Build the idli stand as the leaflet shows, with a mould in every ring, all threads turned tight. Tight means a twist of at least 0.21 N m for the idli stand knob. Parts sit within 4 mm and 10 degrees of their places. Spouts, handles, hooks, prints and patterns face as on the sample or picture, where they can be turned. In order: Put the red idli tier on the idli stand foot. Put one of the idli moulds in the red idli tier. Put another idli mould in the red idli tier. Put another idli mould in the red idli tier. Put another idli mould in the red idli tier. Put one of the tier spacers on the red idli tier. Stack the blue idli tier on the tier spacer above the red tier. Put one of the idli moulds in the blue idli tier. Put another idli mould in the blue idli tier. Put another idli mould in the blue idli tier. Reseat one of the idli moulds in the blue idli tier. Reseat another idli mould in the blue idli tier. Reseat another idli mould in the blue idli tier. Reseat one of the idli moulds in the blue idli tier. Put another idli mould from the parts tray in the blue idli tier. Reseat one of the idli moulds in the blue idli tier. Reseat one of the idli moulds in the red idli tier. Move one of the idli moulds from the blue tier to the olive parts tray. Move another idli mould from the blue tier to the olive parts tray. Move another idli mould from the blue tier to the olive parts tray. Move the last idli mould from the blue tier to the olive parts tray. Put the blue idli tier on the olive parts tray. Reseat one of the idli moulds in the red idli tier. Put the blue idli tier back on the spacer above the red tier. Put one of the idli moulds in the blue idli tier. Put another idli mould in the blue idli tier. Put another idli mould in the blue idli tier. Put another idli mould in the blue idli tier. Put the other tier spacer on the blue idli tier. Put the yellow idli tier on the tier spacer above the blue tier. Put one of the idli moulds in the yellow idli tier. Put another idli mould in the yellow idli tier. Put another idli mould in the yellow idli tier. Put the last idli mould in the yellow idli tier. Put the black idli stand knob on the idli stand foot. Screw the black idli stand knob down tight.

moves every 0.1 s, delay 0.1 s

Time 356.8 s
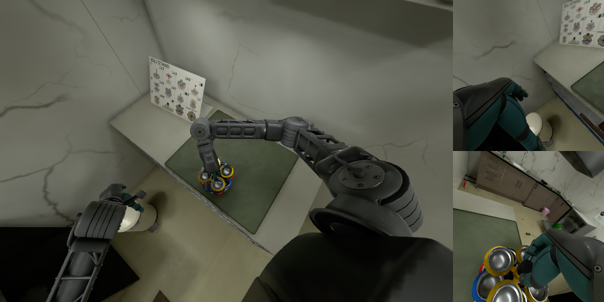C563 R488665310500600500523500403025t515526624i523566625m506566625r490540562e566615330 L413640276500600501577500437096t515512623i521394624m504394625r487393622e414609171

R500502500500560500500t501514496i499494498m500494498r500500497
R500502500500560500500t502515496i499493498r500501497
R500502500500559501500t502515496m500493498
R500502500500558501500r500501498e543494486
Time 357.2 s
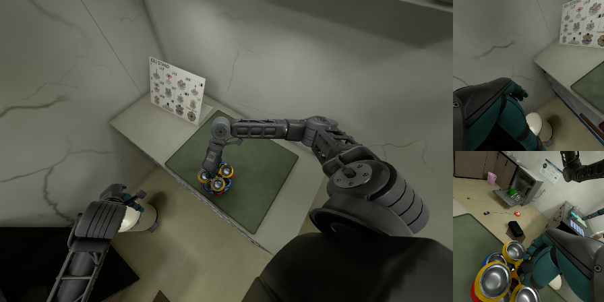C563 R488665310501600501447501415024t515526624i523565625m506566625r490541559e585612328 L413641276500600501577500437096t515512623i521394624m504394625r487393622e414610171

R499501499499556501500r500501498e535516470
R499502499500556501500e526535455
R500502500500557500500e516541449
R500502500500558500500
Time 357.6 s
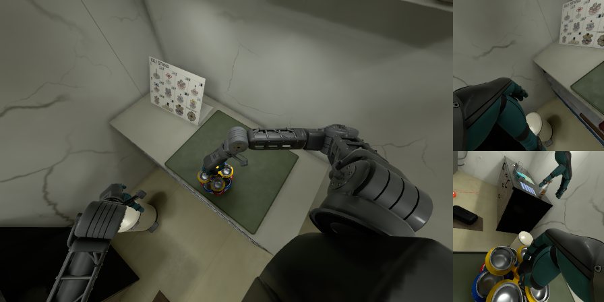C563 R487665310500600500403500477024t514526624i523565625m506566625r490542556e599616318 L413640276500600501577500437096t515512623i521394624m504394625r487393622e414609171

R500502501500559500500
R500502501501560499500
R500502501501561499500
R500502501501560499500t502513497i499495499m500495498r500501500
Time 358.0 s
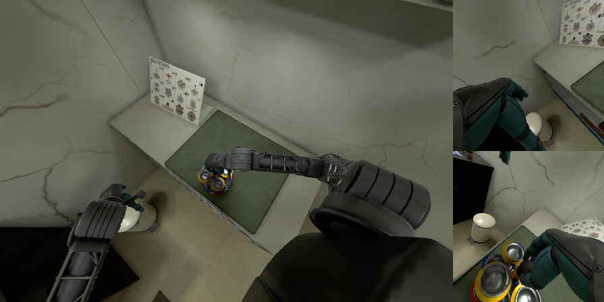C563 R487665310500600499416500554024t515526624i523565625m506566625r490542556e597634296 L413640276500600500577500437096t515512623i521394624m504394625r487393622e414609171

R500501501501551499500t501505499i500498499m500498499
R500500501500538499500t500499500i500501500m500501500r500499500
R501500501500512499500t500497500i500503500m500503500r500499500
R501500500501487499500t500496500i500505500m500505500
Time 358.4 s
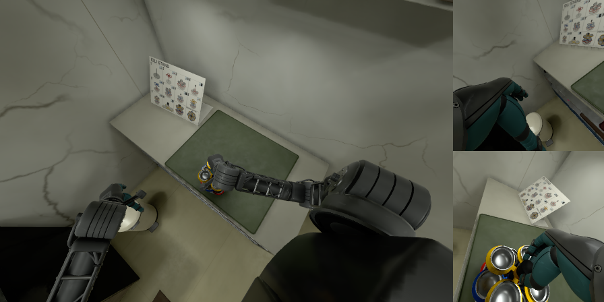C563 R487664311499600499470501595026t514525624i524565625m506566625r490543556e581645277 L413640276500600500577500437096t515512623i521394624m504394625r487393622e414609171

R502501500501463499500
R501501500500448500500t501499500i500503500m500503500r500500502e545472547
R500500500500441500500i500502500r500499505
R500499500500439500500r500499505
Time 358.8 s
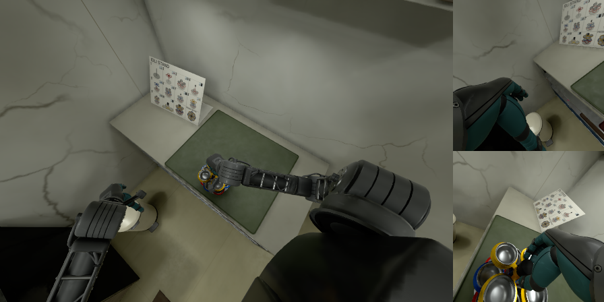C563 R487665310501600500435501576034t514521624i524570625m506571625r490542556e591640286 L413640276500600500577500437096t515512623i521394624m504394625r487393622e414609171

R499499499499439501500m500501500r500499506
R500499500499439501500i500501500r500499505
R500498501499442501500r500500504e495460550
R500499501499444500500
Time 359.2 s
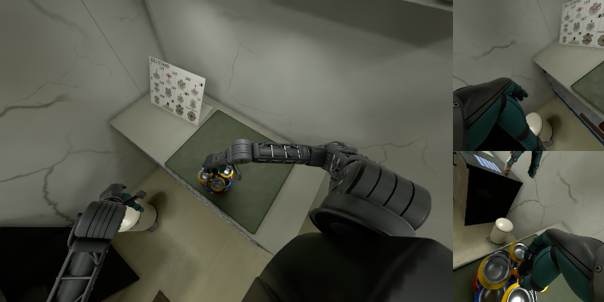C563 R487665310501600500400501503035t515522624i524572625m506572625r490540563e601622311 L413640276500600501577500437096t515512623i521394624m504394625r487393622e414609171

R499499499499443500500r500500501e472492525
R500499500499441500500
R499499499499439500500
R499500499499438500500
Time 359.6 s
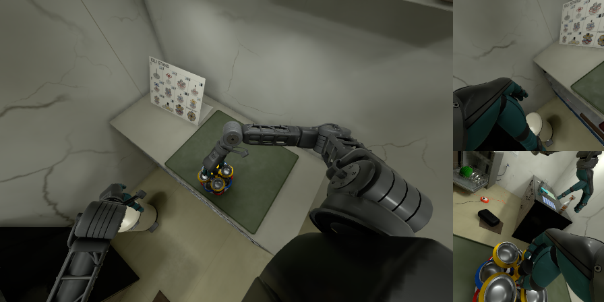C563 R488665310501600501427501431036t515522624i524572625m506572625r490540566e591616323 L413640276500600500577500437096t515512623i521394624m504394625r487393622e414609171

R499500499499438500500
R500500500500439500500
R500499500500447500500e453495509
R499499500500458499500e464487512
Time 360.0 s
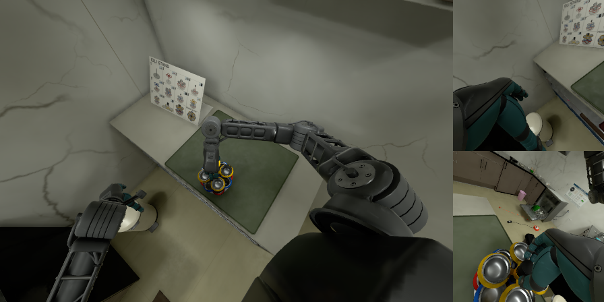C563 R488665310499600500503500400036t515522624i524572625m506572625r490540566e571618327 L413640276500600500577500437096t515512623i521394624m504394625r487393622e414609171

R500499501500475499500
R500500501501489499500
hold
R500500499500500500500
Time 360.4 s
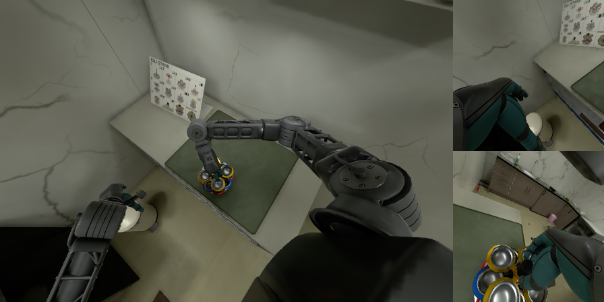C563 R488665310500600500542500409036t515522624i524572625m506572625r490540566e562615330 L413640276500600500577500437096t515512623i521394624m504394625r487393622e414609171

hold
hold
R500499500t500508500i500493500m500493500e500494504
R500498500t500512500i500489500m500489500e500492505
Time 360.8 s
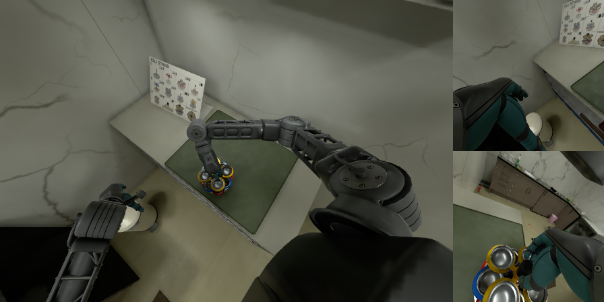C563 R488665310500600500542500409036t515522624i524572625m506572625r490540566e561615330 L413640276500600500577500437096t515512623i521394624m504394625r487393622e414609171

Rt500508500i500489500m500489500e500494504
Rt501506498i499500499m500500499
Rt502521492i498495497m499494495r500500498
R500500500500501500500t504535485i498489495m499488493r500500497
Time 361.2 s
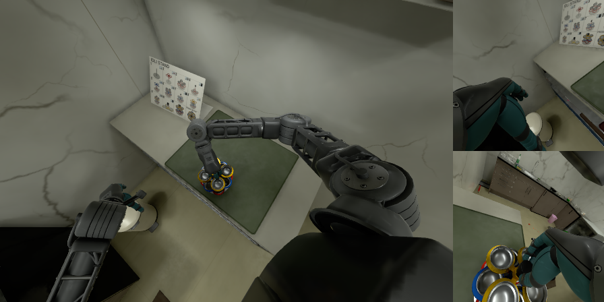C563 R488664310500600500542500409025t515525625i524565626m507566626r490540566e561613332 L413641276500600500577500437096t515512623i521394624m504394625r487393622e414610171

R500500499500509500500t504536484i498485495m499485493e507495503
R501501499500518500500t504536484i498483494m500483493r500500497
R501501499500523500500r500500497
R501502499500523500500
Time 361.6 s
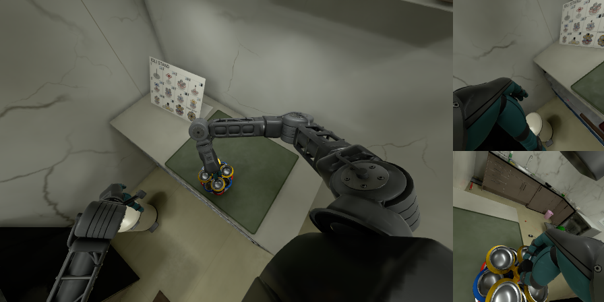C563 R488665311500600501531501405022t515529624i523566624m506566624r490540562e564611332 L413640276500600501577500437096t515512623i521394624m504394625r487393622e414609171

R501503499500523500500t505536484r500500497
R502503499499522500500e521503496
R502503499499515500500
R501503499500507500500m499482493r500501498
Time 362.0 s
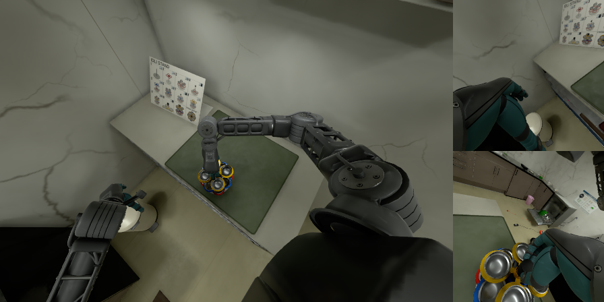C563 R488665311500600500500500400022t514529624i524565624m507567624r490540559e572611332 L413641276500600501577500437096t515512623i521394624m504394625r487393622e414610171

hold
R501503499
Rt507536484r500501499
R501503499500508500500
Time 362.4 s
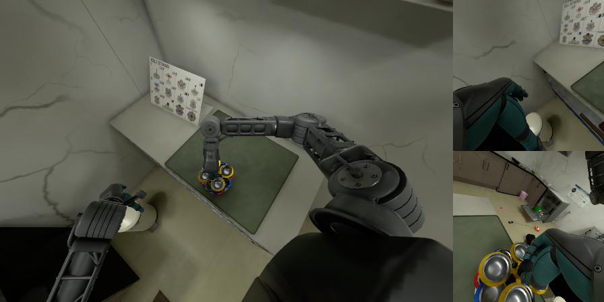C563 R488665311500600500494500400022t514529624i524565624m507567624r490541557e574612331 L413640276500600501577500437096t515512623i521394624m504394625r487393622e414610171

R501503499500521500500
R502503499500532499500
R502503499500537499500
R501503499500538500500
